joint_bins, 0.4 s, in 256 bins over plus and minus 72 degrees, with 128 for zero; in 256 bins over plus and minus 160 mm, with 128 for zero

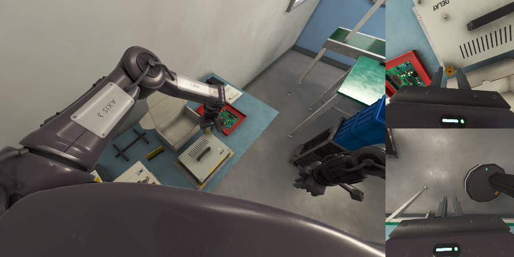R joints 93 92 -121 118 -65 -13 53, 308 -401 132, 0 1 -100, -87 49 1, 12. L joints 91 -6 -136 63 -48 20 -166, 529 -5 85, 0 0 -100, -46 89 0, 33. Torso joints 846. Base. Head 10 58. Camera 124 8 742, 52 9 -85, 17 -99 0

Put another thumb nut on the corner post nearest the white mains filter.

128 128 128 128 128 128 128 29 141 136 134 146 123 127 132 77 128 128 128 128 128 128
